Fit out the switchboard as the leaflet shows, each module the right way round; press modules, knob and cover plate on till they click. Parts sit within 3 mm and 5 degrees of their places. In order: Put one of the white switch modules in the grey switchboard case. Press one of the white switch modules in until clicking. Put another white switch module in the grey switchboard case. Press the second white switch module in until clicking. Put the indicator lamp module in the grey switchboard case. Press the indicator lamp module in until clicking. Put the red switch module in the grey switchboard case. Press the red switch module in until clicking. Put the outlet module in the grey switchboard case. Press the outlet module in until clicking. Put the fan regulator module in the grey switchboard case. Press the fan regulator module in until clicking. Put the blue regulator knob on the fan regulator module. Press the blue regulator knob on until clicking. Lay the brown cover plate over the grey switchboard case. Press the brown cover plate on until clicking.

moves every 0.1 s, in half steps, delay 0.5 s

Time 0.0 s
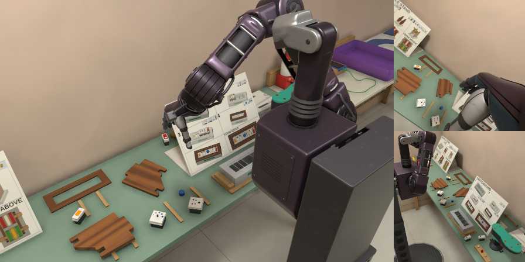C537 R483624410500600500442500581081t513490603i518589604m503590605r489590602l476588586e542561438

hold
R500500500498500500500
R500500498494502501500
R501500494483506503500
R501500492471512505500
R502500490457516505500
R504498489444522504500
R504492487435528503500
R504484489423536501500
R501476492413544497500e513544602
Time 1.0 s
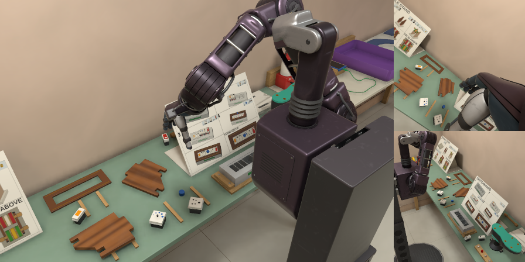C537 R483624410499600495443504582081t513490603i518589604m503590605r489590602l476588586e542561440

R500468502404552491500e515558610
R498460514397560484500e523572614
R497454530391566475500e533586613
R493452550382570465500e543602611
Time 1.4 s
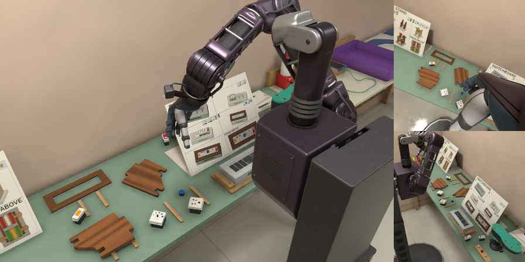C537 R483623406494593464454529584081t513490603i518589604m503590605r489590602l476588586e543564453

R491454576374574455500e554616607
R488466601372574445500e565626595
R491484622367572436500e577636581
R493506643360570431500e592642565
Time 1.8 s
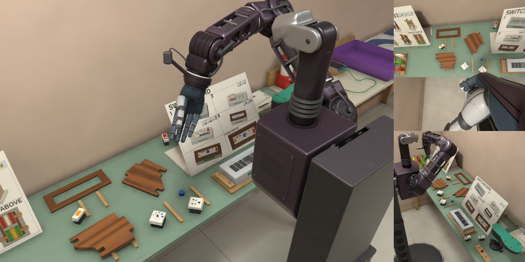C537 R482615405471547417486584552081t513490603i518589604m503590605r489590602l476588586e547575475

R501530657358566428500e602640544
R512560663357562426500e614630524
R526590665354560428500e623620505
R541614660354558430500e626610486
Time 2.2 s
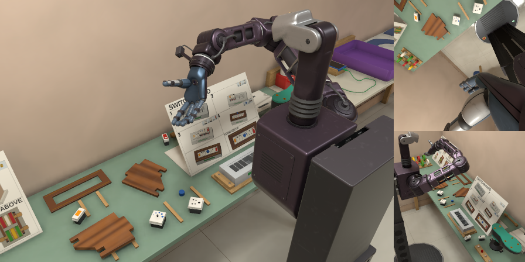C537 R479604420432489428522591466081t513490603i518589604m503590605r489590602l476588586e558598496

R561638651353560434500
R584656647358566440500
R608668649378576444500
R632660649406582447500
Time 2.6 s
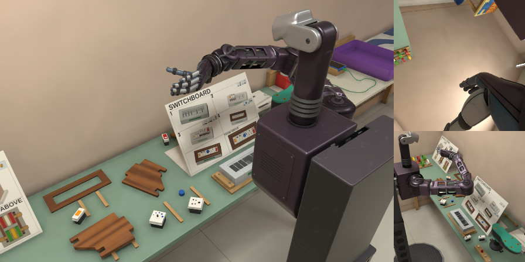C537 R478608449403486480518516403081t513490603i518589604m503590605r489590602l476588586e578626506

R651642632432580449500
R669628613446578452500
R681614589453576453500
R684596563459570456500
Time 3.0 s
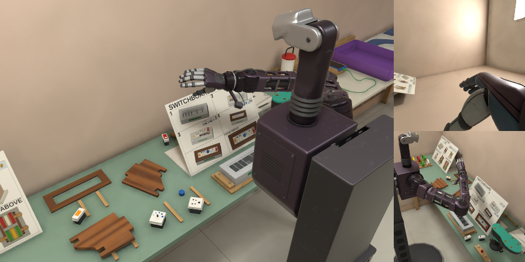C537 R488634484408536512464427442081t513490603i518589604m503590605r489590602l476588586e605644501

R678578539465564459500
R669564522468558462500
R651548508473550467500
R630534499476544473500
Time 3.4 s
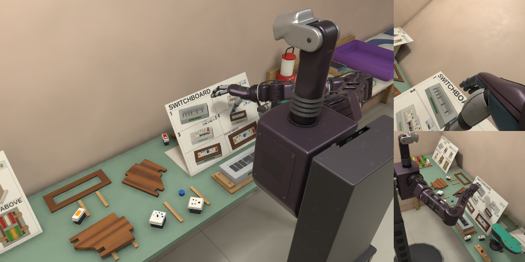C537 R523671517444580520427440533081t513490603i518589604m503590605r489590602l476588586e630639490

R611522491482536476500
R585514489487528481500
R557508490490520488500
R531504495493512493500
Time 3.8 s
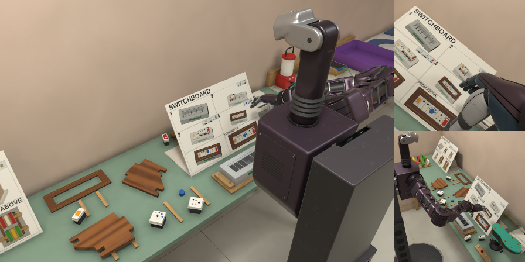C537 R562690526478597513442476578081t513490603i518589604m503590605r489590602l476588586e643628479

R513500498
hold
hold
hold
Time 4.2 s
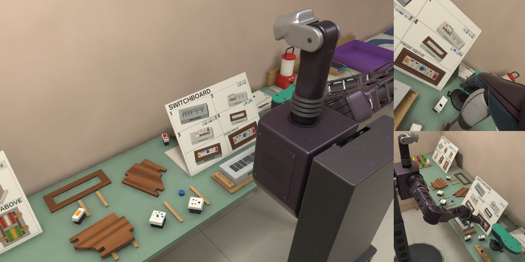C537 R586695525496600503463496593081t513490603i518589604m503590605r489590602l476588586e648621471

hold
hold
R494498499
hold
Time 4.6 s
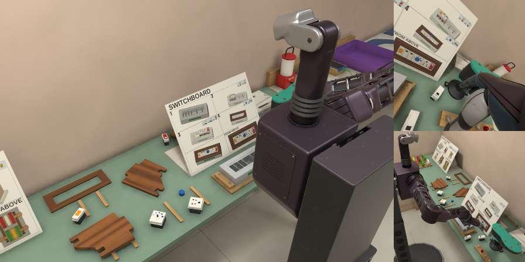C537 R591696524500600500468500595081t513490603i518589604m503590605r489590602l476588586e649619470

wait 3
Ri499500500m500490501r500495501l500499500
Ri497500500m500463490r500472499l501485506
Ri496500500m501451470r501448478l504459500
Ri496500500m502463462r502453460l506447479
Rm502483471r501474457l504463462
Rl501486466
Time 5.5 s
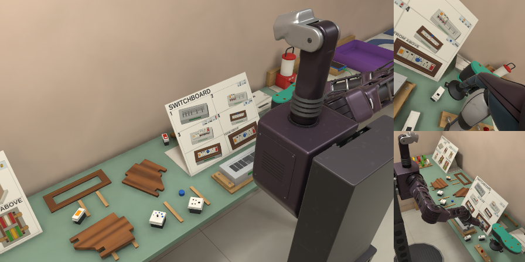C537 R591696524500600500468500595081t513490603i518589604m503590605r489590602l476588586e649619470

Rm500498494l500500483
Rm500500496r500501497l501500497
R495506503t500510501i500489501m500500497r500500499l501500497
R488518512t500512501i500488501r500500499
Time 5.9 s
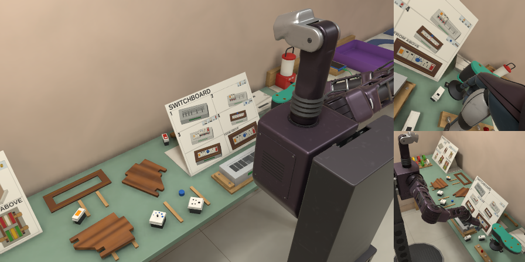C537 R591696524500600500468500595063t513490603i514589604m504541579r491539582l481547586e649619470

R477536526500500498500t500513500i500488500
R464558542t500513501i500490501m500500499r500500499
R458572552t500504500i500498500
R461576550
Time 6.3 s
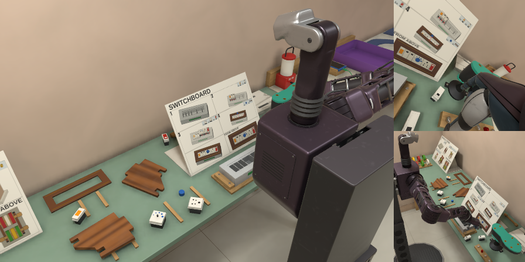C537 R591696524500600500468500595060t513489603i513588604m505537565r491534557l482533552e649619470

R469566537
R480548521r500500501
R491526506
hold
